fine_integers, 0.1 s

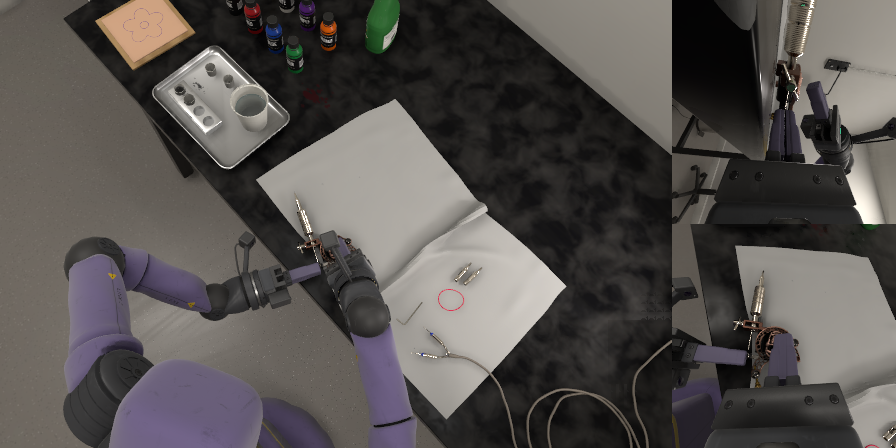R 436 181 58, 36 74 -57, 93 -22 31, 0. L 381 188 16, 92 -39 -2, 3 2 100, 0. Camera 222 -39 1034, 23 25 -94, 75 -67 1
43595,18067,5767,-18436,-17169,-12394,0,38103,18832,1623,13675,9394,8785,36

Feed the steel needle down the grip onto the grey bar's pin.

43589,18071,5769,-18436,-17170,-12394,31,38089,18822,1625,13678,9387,8793,836
